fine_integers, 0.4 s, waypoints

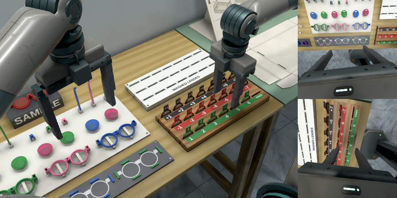R 444 -182 79, 0 0 -100, -99 11 0, 64. L 511 247 263, 0 0 -100, 0 -100 0, 128. Base. Camera 49 437 771, 56 -45 -70, -66 -75 -5
44371,-18214,7928,-20917,23432,-36,6433,51114,24701,26346,-31404,-10,33,12800,0,0,0

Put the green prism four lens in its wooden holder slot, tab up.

50004,-20542,16455,-20914,23432,-14,6433,51094,24723,26349,-31417,-9,31,12800,-24,3,0
